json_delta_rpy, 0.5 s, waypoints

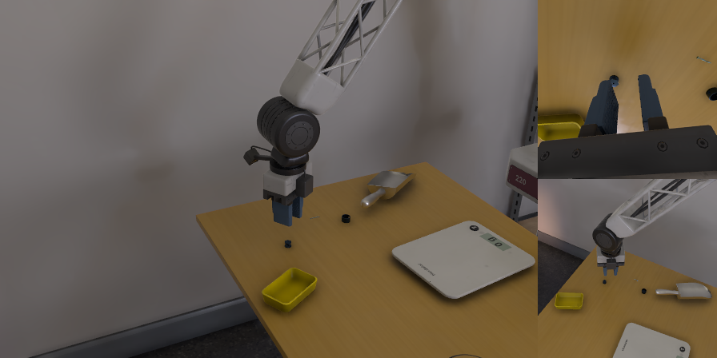R 844 -15 59, 0 0 -100, -86 -51 0, 26. Camera 1320 921 704, -37 -80 -47, -90 43 -1

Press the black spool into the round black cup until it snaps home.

{"arm": {"position": {"x": 14.9, "y": 18.1, "z": -21.0}, "rotation": {"roll": 0.0, "pitch": 0.1, "yaw": 3.2}}}
